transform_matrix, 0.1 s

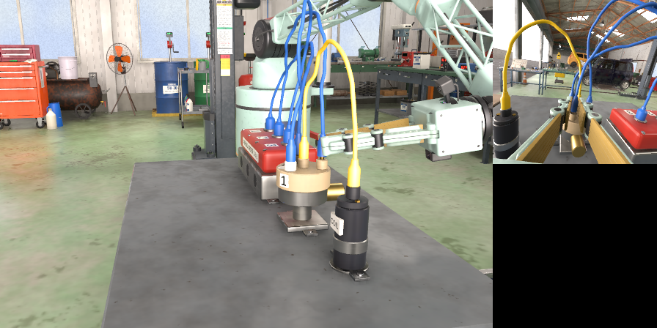R 970 -130 160, -17 -97 -16, -98 18 0, 16. Camera 1737 -433 331, -95 18 -25, 19 98 -1
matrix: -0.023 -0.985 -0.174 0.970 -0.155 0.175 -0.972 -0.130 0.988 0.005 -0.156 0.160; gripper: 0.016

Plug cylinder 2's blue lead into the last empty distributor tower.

matrix: -0.022 -0.985 -0.174 0.970 -0.161 0.175 -0.971 -0.130 0.987 0.007 -0.162 0.157; gripper: 0.000
